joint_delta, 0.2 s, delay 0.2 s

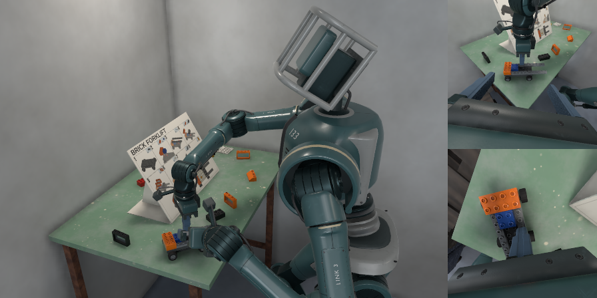R joints 80 4 -98 79 -99 78 38, 449 55 55, 2 2 -100, 62 -78 0, 0. L joints -22 34 24 142 -98 71 -48, 335 206 172, 51 -70 -49, -85 -48 -20, 110. Torso joints 318. Base. Camera 40 964 802, 26 -87 -43, -96 -28 -3

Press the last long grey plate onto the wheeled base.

R481494488483491485493500 L505503497497500501503500 T499 B500500500
